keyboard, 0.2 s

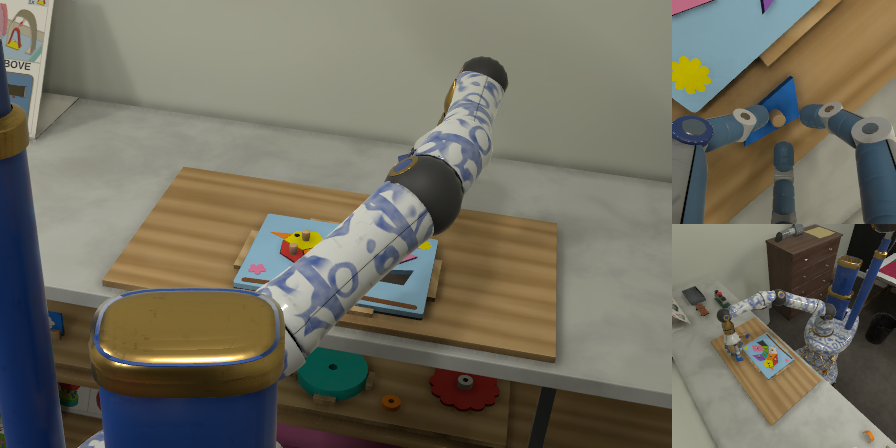R 177 789 1326, -27 95 17, -16 -22 96, 30, tips 0 -23 146, 20 12 146, -20 12 146. Base. Camera 1643, 3 53 85, 100 -6 0

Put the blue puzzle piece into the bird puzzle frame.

> f12 x19 thumb 0 5 0 index -4 -3 0 middle 4 -2 0
